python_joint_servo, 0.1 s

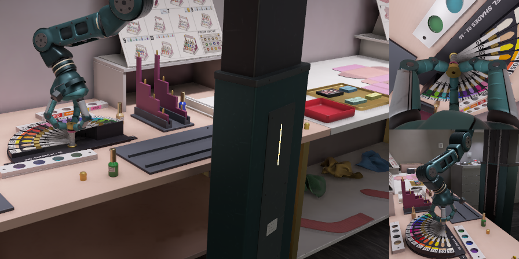R joints -22 23 48 12 -109 20, 384 144 59, 0 -1 -100, 100 4 0, 22, tips 0 -20 135, 16 9 135, -16 9 135. Torso joints 835. Base. Camera -741 1040 564, 58 -74 -33, -78 -63 4
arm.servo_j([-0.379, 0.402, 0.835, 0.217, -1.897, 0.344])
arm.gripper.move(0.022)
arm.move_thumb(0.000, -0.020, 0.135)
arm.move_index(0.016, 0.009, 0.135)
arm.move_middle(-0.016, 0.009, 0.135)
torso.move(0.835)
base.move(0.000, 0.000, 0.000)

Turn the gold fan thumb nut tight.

arm.servo_j([-0.296, 0.312, 0.984, 0.473, -1.812, 0.743])
arm.gripper.move(0.007)
arm.move_thumb(0.000, -0.013, 0.131)
arm.move_index(0.005, 0.003, 0.128)
arm.move_middle(-0.005, 0.003, 0.127)
